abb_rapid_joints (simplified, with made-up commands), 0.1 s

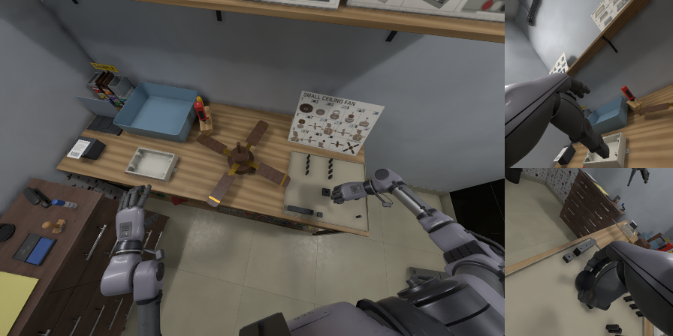R joints -20 57 85 102 -67 -102, 267 -492 94, 3 4 -100, 19 98 5, 37, tips 14 22 124, 23 74 126, 5 74 126, -12 65 122, -32 66 110. L joints -25 17 131 12 -23 4, 448 280 328, 70 -12 -71, -70 12 -71, 96, tips 15 12 123, 26 -105 124, 5 -106 125, -16 -106 122, -40 -102 103. Torso joints 625. Base. Head -18 66. Camera 216 -19 915, 39 -13 -91, -31 -95 0
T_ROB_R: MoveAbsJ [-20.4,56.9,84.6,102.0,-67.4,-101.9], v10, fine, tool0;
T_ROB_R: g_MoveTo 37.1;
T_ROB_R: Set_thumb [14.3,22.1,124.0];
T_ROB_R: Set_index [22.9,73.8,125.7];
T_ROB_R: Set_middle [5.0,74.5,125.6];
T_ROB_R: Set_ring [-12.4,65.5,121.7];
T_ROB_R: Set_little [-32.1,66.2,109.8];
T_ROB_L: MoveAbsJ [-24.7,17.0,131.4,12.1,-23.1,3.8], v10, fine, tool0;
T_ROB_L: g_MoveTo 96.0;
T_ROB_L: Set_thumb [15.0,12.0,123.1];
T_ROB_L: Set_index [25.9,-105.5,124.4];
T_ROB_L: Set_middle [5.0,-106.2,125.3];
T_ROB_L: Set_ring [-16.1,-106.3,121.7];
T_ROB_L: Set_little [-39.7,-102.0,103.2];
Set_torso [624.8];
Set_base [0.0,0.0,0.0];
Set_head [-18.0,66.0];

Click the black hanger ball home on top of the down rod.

T_ROB_R: MoveAbsJ [-9.1,53.9,78.8,100.5,-78.8,-105.8], v500, fine, tool0;
T_ROB_R: g_MoveTo 22.1;
T_ROB_R: Set_thumb [20.3,60.1,108.9];
T_ROB_R: Set_index [20.9,48.2,118.2];
T_ROB_R: Set_middle [5.0,59.0,121.0];
T_ROB_R: Set_ring [-12.7,65.4,121.7];
T_ROB_R: Set_little [-31.7,66.1,109.7];
T_ROB_L: MoveAbsJ [-24.7,16.9,131.4,12.1,-23.2,3.8], v10, fine, tool0;
T_ROB_L: Set_thumb [15.0,11.9,123.1];
T_ROB_L: Set_index [25.9,-105.4,124.4];
Set_base [0.1,0.1,0.0];
Set_head [-17.9,66.0];
